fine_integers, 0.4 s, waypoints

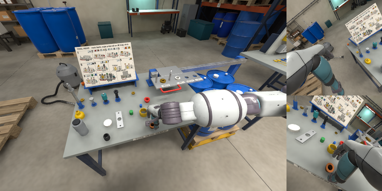R 561 -168 71, -1 0 -100, 100 3 -1, 68, tips 21 14 153, 34 102 154, 9 102 154. L 636 544 433, 1 0 -100, -100 -1 -1, 119, tips 21 14 152, 30 -130 154, 6 -130 154. Base. Head -14 44. Camera 219 -20 646, 70 -18 -69, -24 -97 0
56121,-16838,7053,-21855,-22440,59,6754,2103,1376,15316,3394,10152,15422,869,10187,15419,63573,54398,43345,-22265,22125,-86,11900,2142,1352,15194,2993,-12959,15360,579,-13010,15448,0,0,0,-2458,7664

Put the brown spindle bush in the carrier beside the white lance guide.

56153,-16873,6680,-21859,-22437,35,6780,2118,1329,15318,3394,10169,15423,863,10198,15392,63547,54409,43350,-22267,22126,-96,11900,2136,1350,15194,2993,-12959,15360,575,-13010,15448,-2,-1,2,-2462,7665
